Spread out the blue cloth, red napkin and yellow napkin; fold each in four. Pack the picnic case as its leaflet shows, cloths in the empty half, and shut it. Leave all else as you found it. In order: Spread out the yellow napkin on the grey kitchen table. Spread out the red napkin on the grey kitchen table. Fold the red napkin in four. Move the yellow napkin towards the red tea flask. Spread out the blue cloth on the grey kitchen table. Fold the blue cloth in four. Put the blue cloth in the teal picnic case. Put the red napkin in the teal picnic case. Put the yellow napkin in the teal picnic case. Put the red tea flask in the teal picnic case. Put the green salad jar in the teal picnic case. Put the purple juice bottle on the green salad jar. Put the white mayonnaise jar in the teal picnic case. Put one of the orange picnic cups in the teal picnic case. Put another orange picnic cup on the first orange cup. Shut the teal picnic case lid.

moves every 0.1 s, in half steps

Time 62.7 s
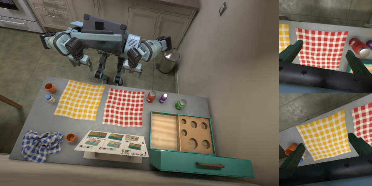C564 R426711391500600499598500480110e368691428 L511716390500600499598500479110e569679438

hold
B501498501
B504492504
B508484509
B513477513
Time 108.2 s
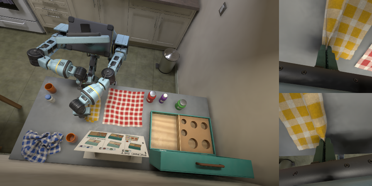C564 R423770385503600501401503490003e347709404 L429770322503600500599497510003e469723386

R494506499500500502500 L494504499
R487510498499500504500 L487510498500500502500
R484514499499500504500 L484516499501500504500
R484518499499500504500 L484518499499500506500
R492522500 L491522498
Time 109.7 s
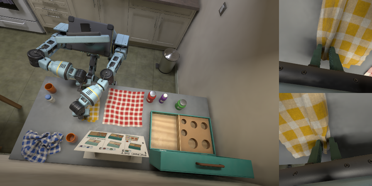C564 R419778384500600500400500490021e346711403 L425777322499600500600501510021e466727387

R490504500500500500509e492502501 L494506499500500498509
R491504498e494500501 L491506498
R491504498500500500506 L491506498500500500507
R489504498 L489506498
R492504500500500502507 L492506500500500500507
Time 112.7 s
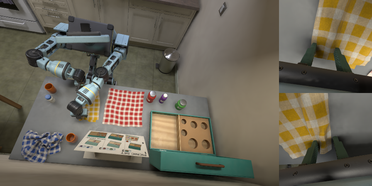C564 R416778384501600500401501490038e343711404 L422777322500600500600500510045e456728391

R491506498500500502506
R492506500
R492506500500500502504
R491506498
R494506499
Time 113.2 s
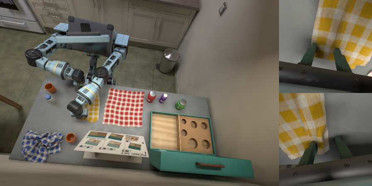C564 R415778384501600500401501490048e341711404 L422777322500600500600500510045e456728391

R494506499
hold
hold
hold
R498500498 L498500502e517500491
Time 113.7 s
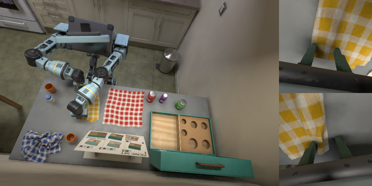C564 R414778384501600500400501490048e341712405 L422777322500600500600500510045e456728391

R498490498 L497492505502500502503e530494488
R498476498e501482506 L498478511e540486484
R494462501500500502503 L499464516
R490454500500494502503 L506454521500494500500
R484460499502484500500 L515460524500486500500
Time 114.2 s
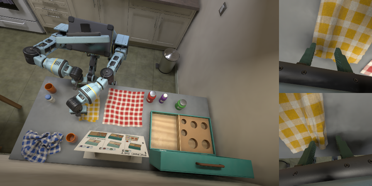C564 R413770384499600500401499487051e340708406 L422769326500600500599500513048e467724387

R477462498500474500500 L524462522500476500500
R473466499500468500500 L531466525502468500503
R471468499500466500500 L535468524502464502500
R471472499500464500500 L539472521500464502500
R469474500500464500500 L541474521500464500500
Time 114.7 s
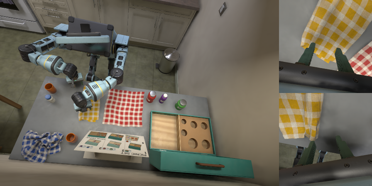C564 R405761384500600500410500457051e333706409 L431760332499600500591501542051e485718385

R469474500500464502500 L541474521500464500500
R469474498500464502500 L539474523502464500500
R471476495500466500500 L539474523502464500500
R474476493500466500500 L535476524500464500500
R475478488500464500500 L532476527500464500500
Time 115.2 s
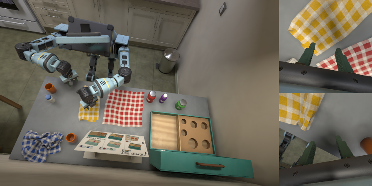C564 R398754382499600499428499430051e327706412 L441754338499600500572501569051e499714386

R478478482502464500500e491498506 L528478531502464500500
R477480478502466500500e493496505 L525478534502464500500
R481480473500466500500 L519480537500464500500
R482482471500464500500 L518480539500464500500
R484482470500464500500 L518482541500464500500e535484514
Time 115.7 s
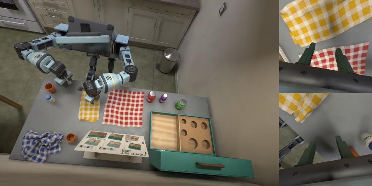C564 R392749376500600500455500411051e326706413 L447748348499600500545501589051e510711389

R484482468500464500500 L518482541502466500500e534480516
R484482470498466500500 L516482540502466500500
R485484472500468500500 L515482538500466500500
R487488474500472500500 L514484532500470500500
R490490480500476500500 L511488524500478500500
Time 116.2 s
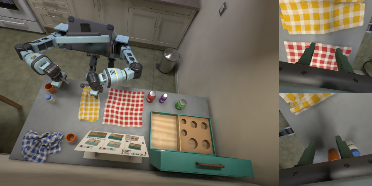C564 R389745368500600500482500402051e327706412 L452744357499600499517501599051e518707393

R493492487500484500500 L507492517502486500500
R497494493500492500500 L504494511502490500500
R499498496498496500500
R500500498
R500500500500500500500
